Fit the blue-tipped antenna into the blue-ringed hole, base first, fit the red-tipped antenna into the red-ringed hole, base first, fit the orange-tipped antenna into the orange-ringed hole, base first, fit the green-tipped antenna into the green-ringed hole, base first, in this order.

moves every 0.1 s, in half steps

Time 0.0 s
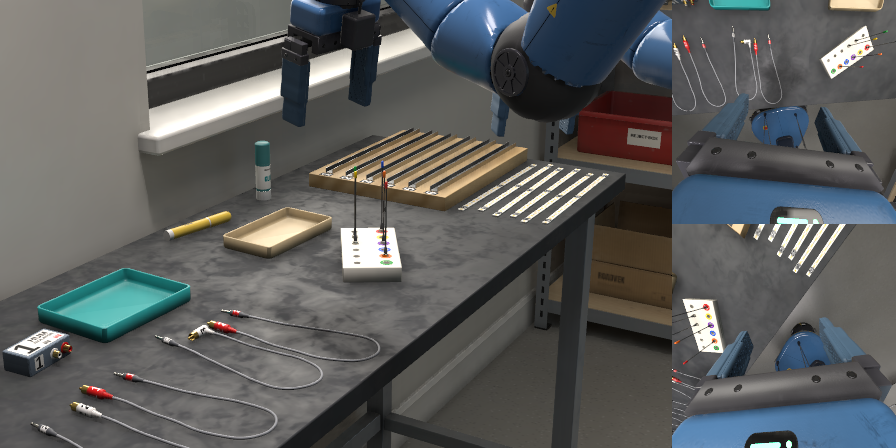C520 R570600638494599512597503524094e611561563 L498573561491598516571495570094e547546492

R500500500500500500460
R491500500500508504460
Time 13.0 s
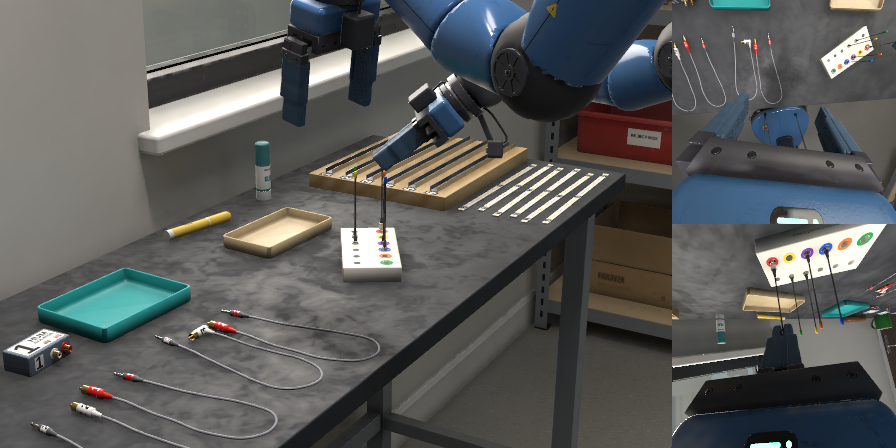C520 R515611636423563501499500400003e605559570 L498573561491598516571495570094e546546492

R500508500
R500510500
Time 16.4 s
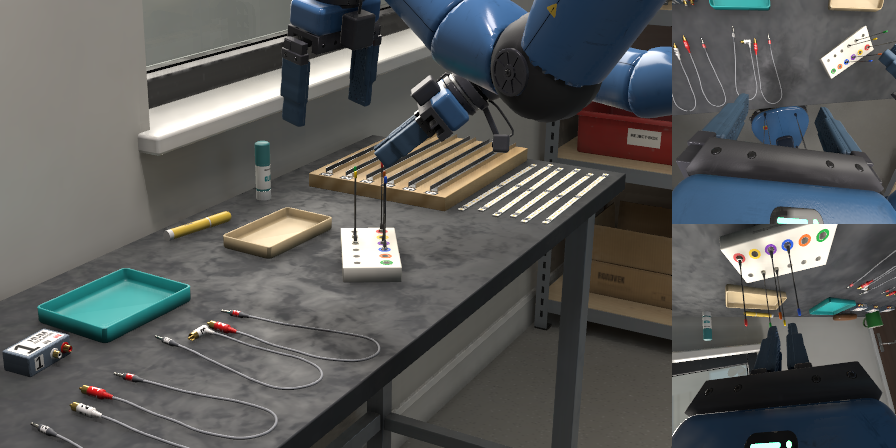C520 R515606624423564501498500400014e610561561 L498573560491598516571495570094e546546492

R500538500
R500526500
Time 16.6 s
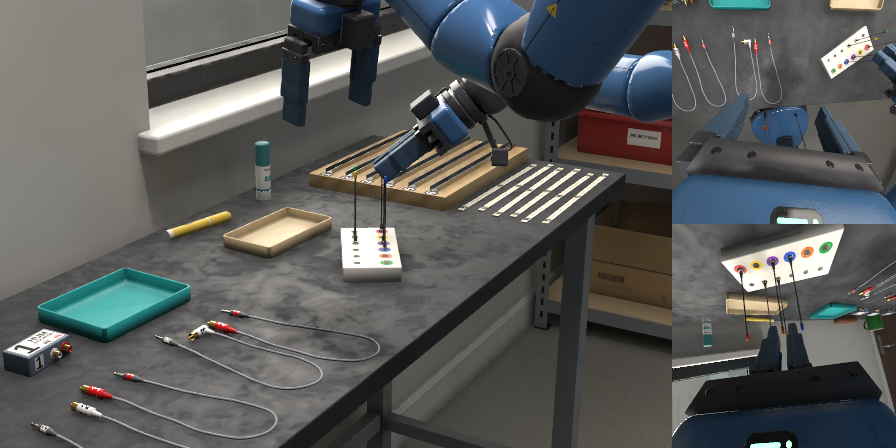C520 R515611624423564501498500400014e609561561 L498573561491598516571495570094e546546492

R500512500
R501502498
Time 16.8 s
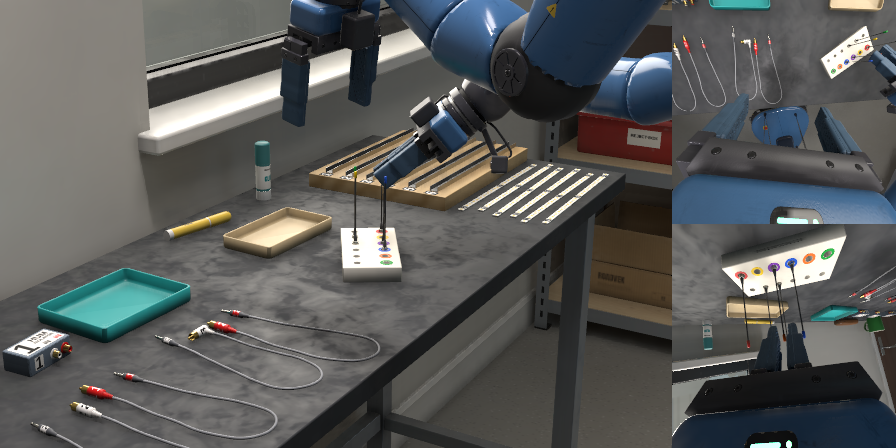C520 R515613624423564501498500400014e609561562 L498573561491598516571495570094e546546492

hold
R501500498500500500486
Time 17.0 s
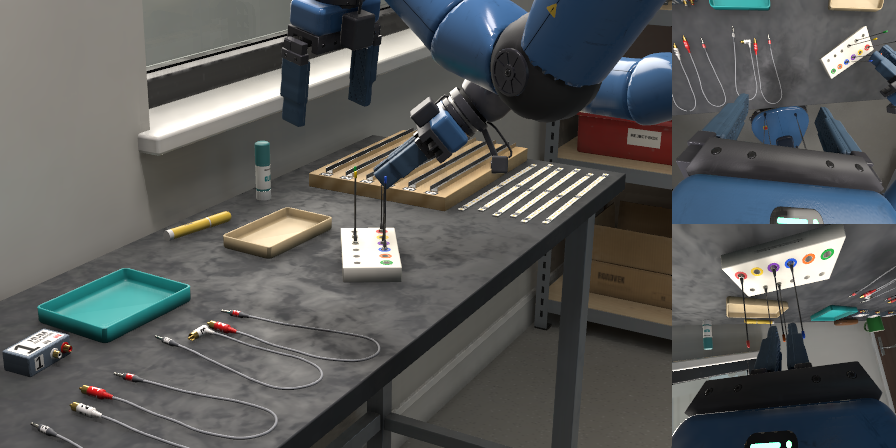C520 R515613624423564501498500400014e609561561 L498573561491598516571495570094e546546492

R500500500
hold
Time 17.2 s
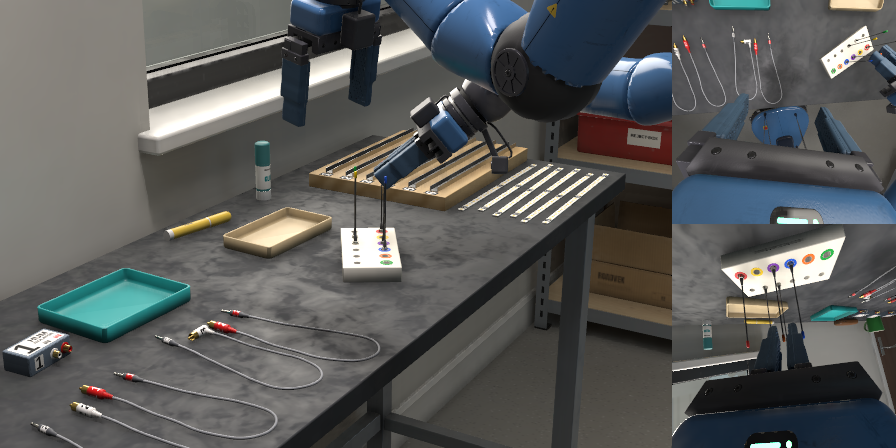C520 R515613624423564501498500400012e609561561 L498573561491598516571495570094e546546492

hold
hold
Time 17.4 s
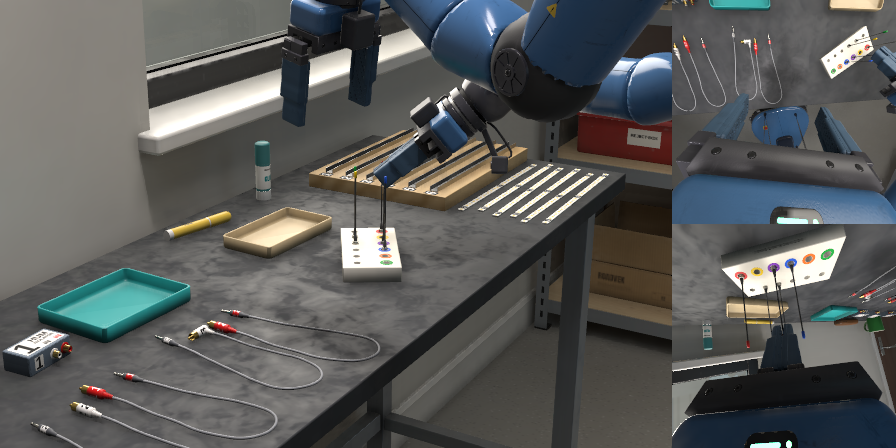C520 R515613624423564501498500400003e609561562 L498573561491598516571495570094e546546492

hold
hold
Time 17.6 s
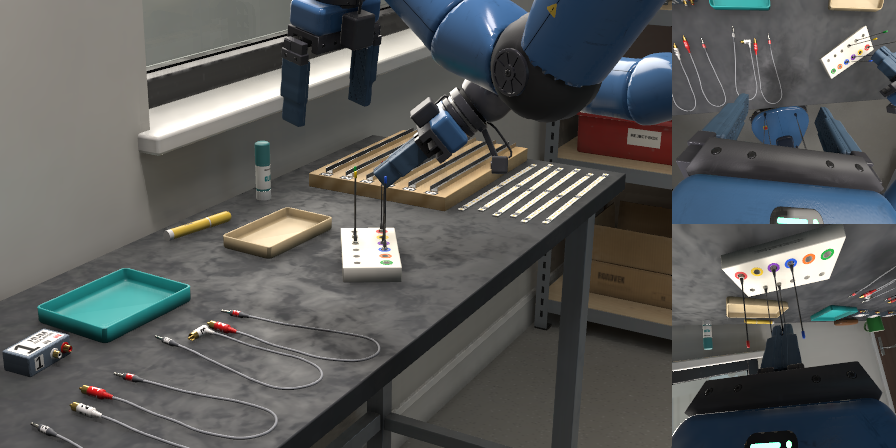C520 R515613624423564501498500400003e609561562 L498573561491598516571495570094e546546492

hold
R500482500
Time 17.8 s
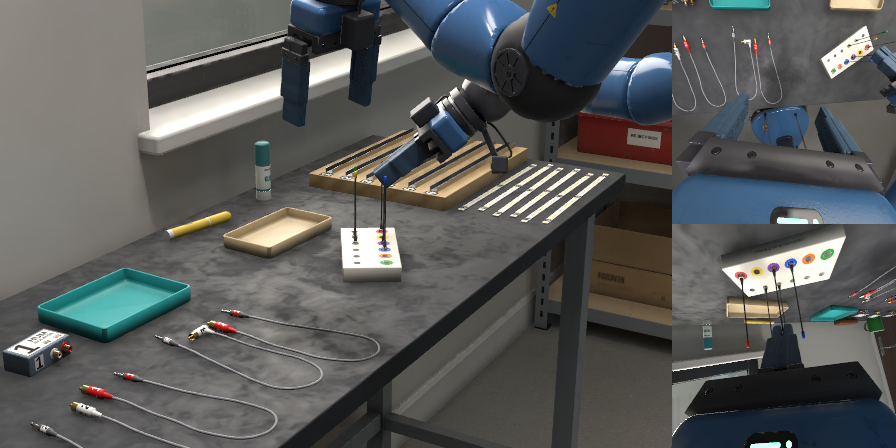C520 R515612624423564501498500400003e609561562 L498573561491598516571495570094e546546492

R498464499
R490460490
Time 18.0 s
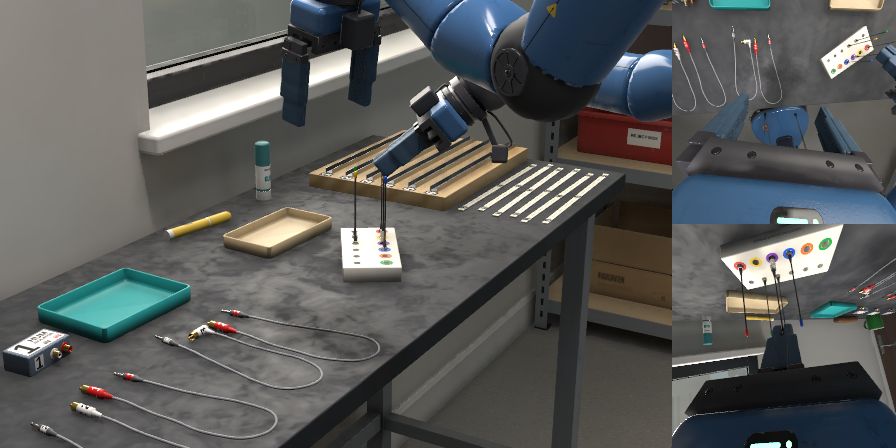C520 R515608624423564501498500400003e609561561 L498573561491598516571495570094e546546492

R482464478
R486478460
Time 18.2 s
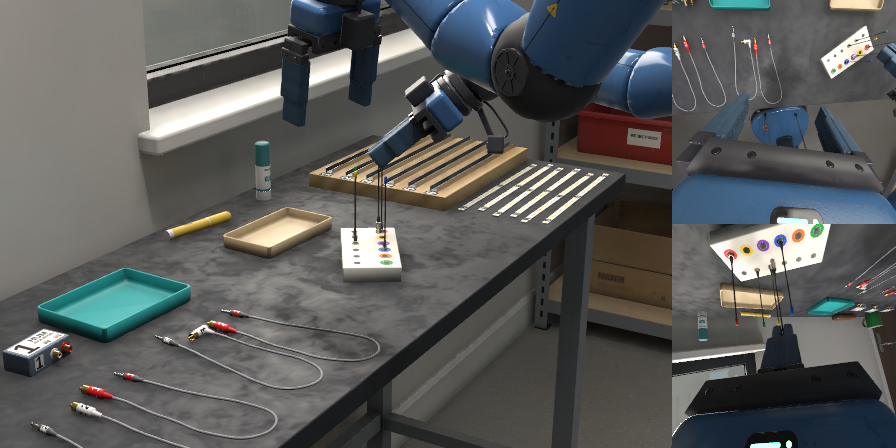C520 R513605622423564501498500400003e610561560 L498573561491598516571495570094e546546492

R498494446
R512510451
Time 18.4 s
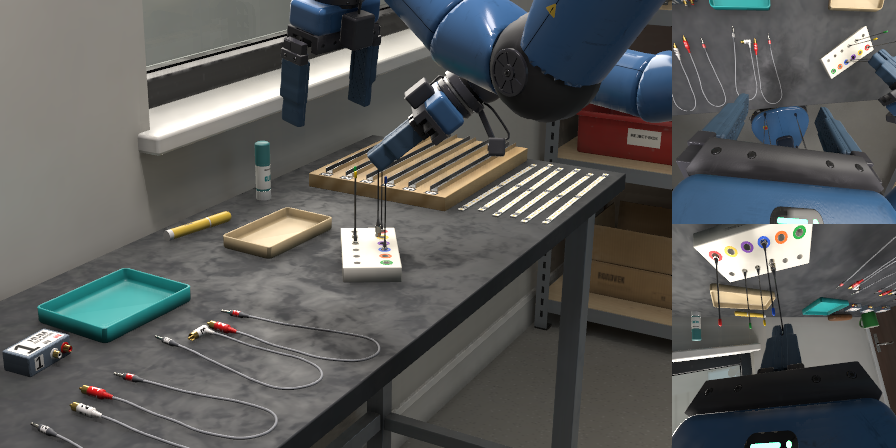C520 R513605615423564501498500400003e612562556 L498573561491598516571495570094e546546492

R519520467
R513520485
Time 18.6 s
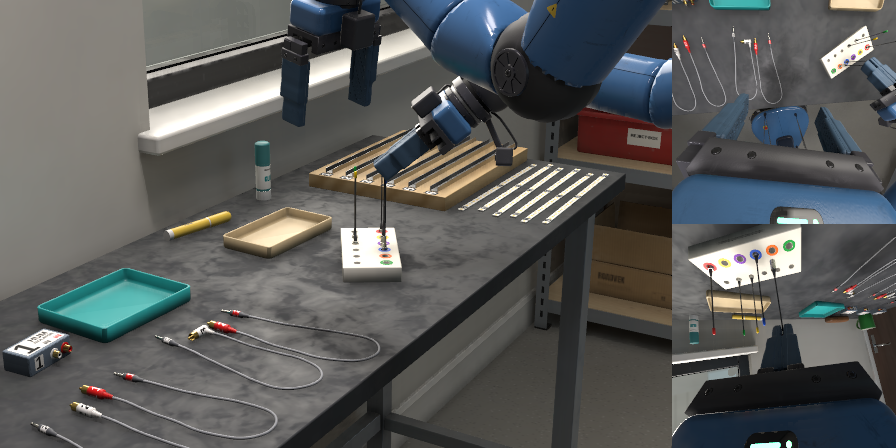C520 R515607612423564501498500400003e615562553 L498573560491598516571495570094e546546492

R506516497
R501510503
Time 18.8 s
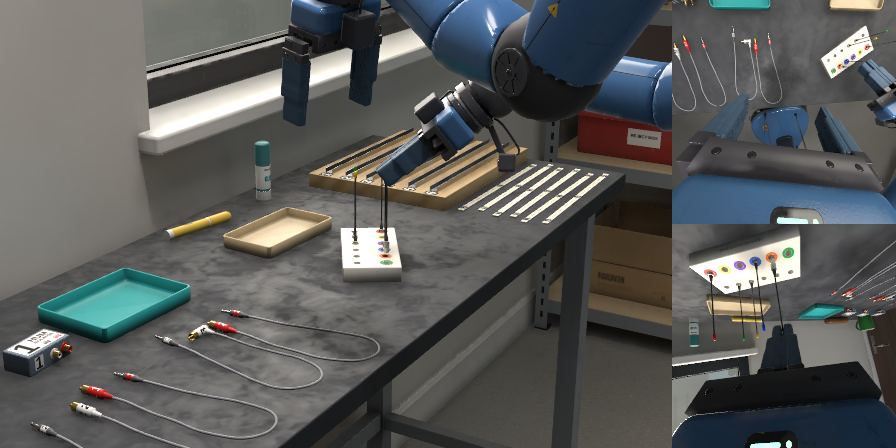C520 R516609612423564501498500400003e615562553 L498573561491598516571495570094e546546492

R499504502
hold
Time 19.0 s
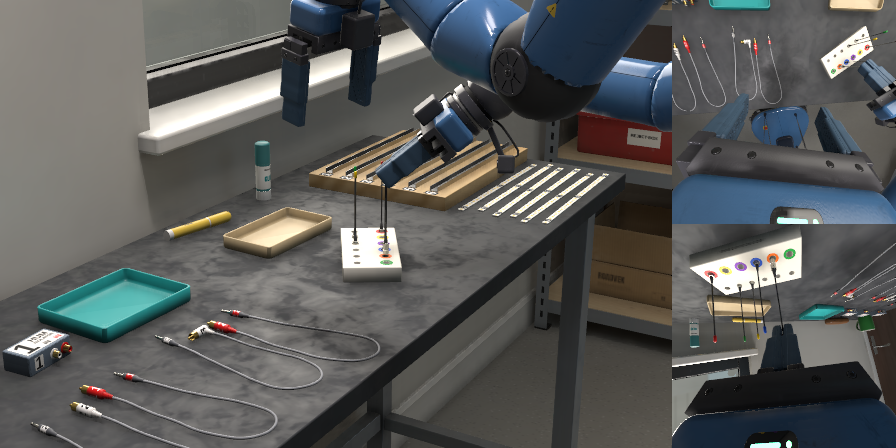C520 R515609612423564501498500400003e615562553 L498573561491598516571495570094e546546492

hold
R501498498
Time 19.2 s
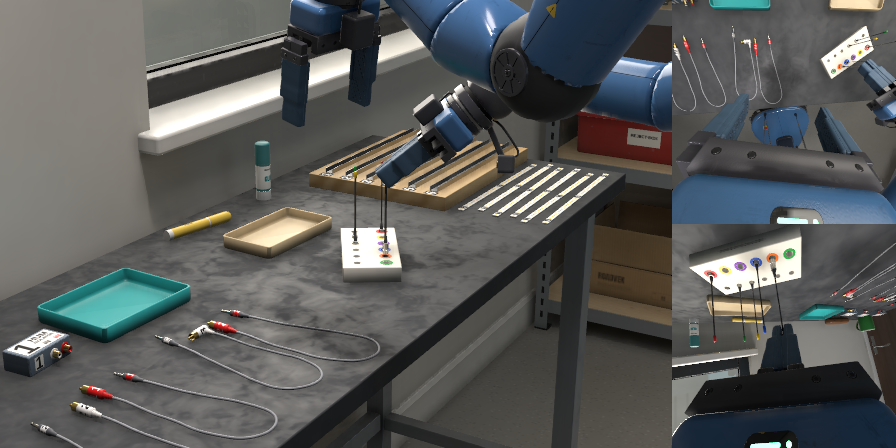C520 R515609612423564501498500400003e615562553 L498573561491598516571495570094e546546492

hold
hold
R500498500
